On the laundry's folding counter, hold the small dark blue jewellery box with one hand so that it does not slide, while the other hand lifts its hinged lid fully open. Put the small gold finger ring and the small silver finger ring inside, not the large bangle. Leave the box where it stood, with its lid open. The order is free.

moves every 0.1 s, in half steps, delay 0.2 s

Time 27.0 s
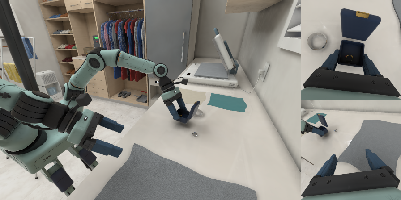C527 R476573326581558510513500401088e361508327 L537592386543584468440500420070e437528414

L569502486499456498500
L553514488499466498500
L533532493499478498500
L515538495
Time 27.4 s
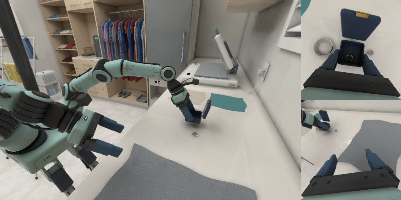C527 R476573326581558510513500401088e361508327 L549592383551584480464500407070e444541407

L506534498500496500500
L502522499
L500512500
hold
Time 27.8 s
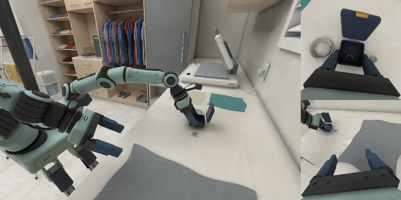C527 R476573326581558510513500401088e361508327 L552598383552584484470500404070e448549406

hold
hold
L500500500500500500511
hold
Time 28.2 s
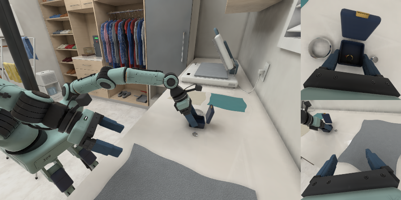C527 R476573326581558510513500401088e361508327 L552599383552584484471500404070e448549406

hold
hold
L492488503
L479466505
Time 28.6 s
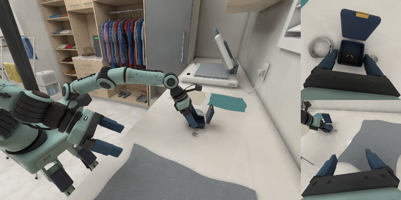C527 R476573326581558511513500401088e361508327 L552599383552584484471500404081e448549406

L464450489499506498500
L456452454499514496500
L459472419498522494500
L470496396497526492500
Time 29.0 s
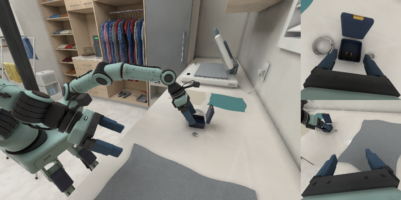C527 R476573326581558510513500401088e361508327 L548593382552583483469500405081e445544405

L488518405498522494500
L508536432499514496500
L518538462499508498465
L517532483
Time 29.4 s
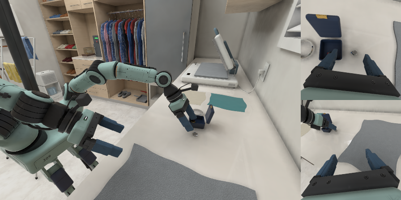C527 R476573326581558511513500401088e361508327 L544593366553581475457500410081e440541401

L510518492
L505508496
R500500500
hold
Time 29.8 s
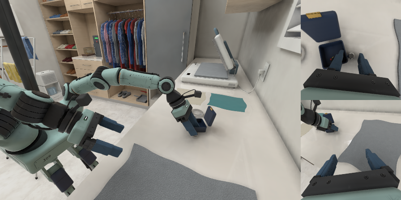C527 R476573326581558510513500401088e361508327 L546598363552581474455500411046e444548400

hold
hold
hold
L503506497
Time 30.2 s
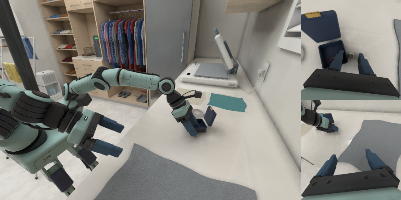C527 R476573326581558510513500401088e361508327 L547598363552581473455500411046e444548400

L506512492
L509516490
L509516490
hold
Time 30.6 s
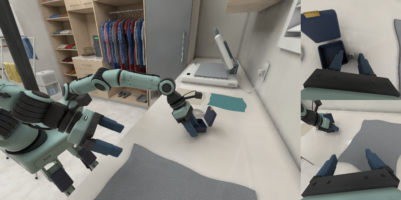C527 R476573326581558510513500401088e361508327 L547599362553581474455500411046e445549400

hold
L503514497499500503471
hold
hold
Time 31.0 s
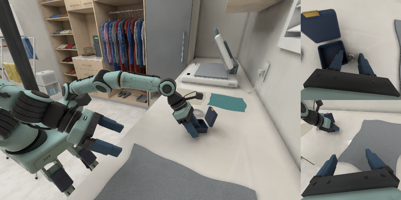C527 R476573326581557510513500401088e361508327 L548599362553581474455501411046e446552400

hold
L497502497
L494480500499500503495
L496456512498498501500
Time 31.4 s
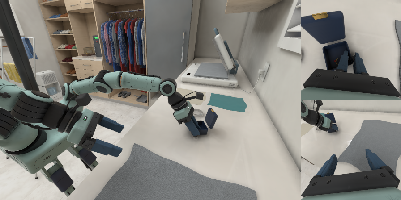C527 R476573326581558510513500401088e361508327 L548599362553581474455501411021e446552400

L503436533497494497500
L514442559498486494500
L528464581497480492500
L536482585497478492500
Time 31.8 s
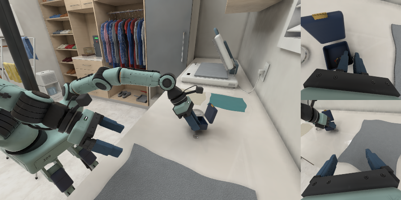C527 R476573326581558511513500401088e361508327 L548592365554580474457500410020e445549401

L533492577497480492500
L524496557498486494500
L514498535501490496500
L508500518
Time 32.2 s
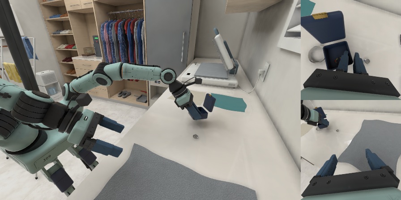C527 R476573326581558511513500401088e361508327 L553589378560578479468499405020e445544405

hold
hold
hold
hold
